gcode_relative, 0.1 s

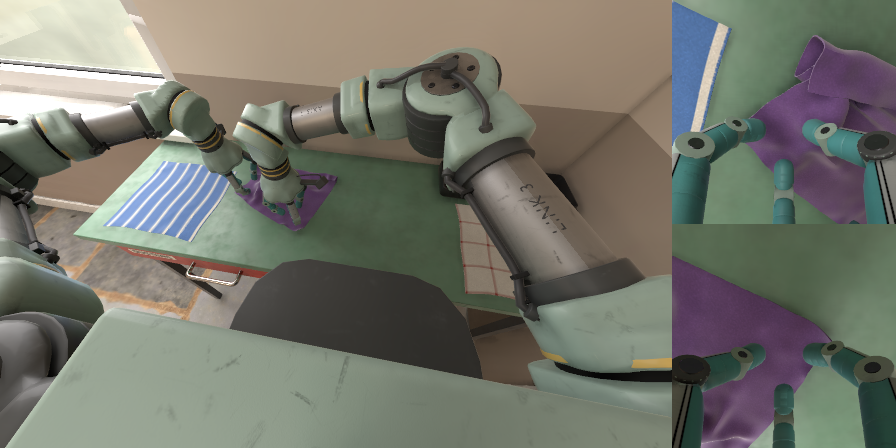R 422 188 777, 6 -3 -100, -91 40 -7, 37, tips 0 -26 147, 23 14 147, -23 13 146. L 500 347 777, 17 -13 -98, 79 -57 21, 36, tips 0 26 147, 23 -13 147, -23 -13 147. Base. Head 10 56. Camera 95 15 1243, 55 9 -83, 17 -99 0

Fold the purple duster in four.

T1 G91 G1 X-0.1 Y0.1 Z-3.0 A0.0 B0.0 C0.0 S36.9
T2 G91 G1 X-0.9 Y-1.1 Z-2.1 A0.0 B0.0 C0.0 S36.5
